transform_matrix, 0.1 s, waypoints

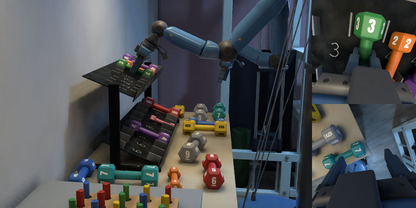R 365 -401 211, 29 -6 -96, -20 -98 0, 94. L 734 286 344, 53 3 -85, 6 -100 0, 26. Base. Camera 230 2139 587, 21 -96 -21, -98 -21 0
right matrix: 0.936 -0.201 0.289 0.365 -0.192 -0.980 -0.059 -0.401 0.295 0.000 -0.955 0.211; gripper: 0.094
left matrix: 0.844 0.061 0.533 0.734 0.052 -0.998 0.033 0.286 0.534 0.000 -0.845 0.344; gripper: 0.026
base: 0.000 0.000 0.000

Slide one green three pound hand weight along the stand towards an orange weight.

right matrix: 0.939 -0.194 0.282 0.364 -0.186 -0.981 -0.056 -0.401 0.288 0.000 -0.958 0.211
left matrix: 0.842 0.055 0.537 0.733 0.048 -0.998 0.027 0.286 0.538 0.003 -0.843 0.343; gripper: 0.043
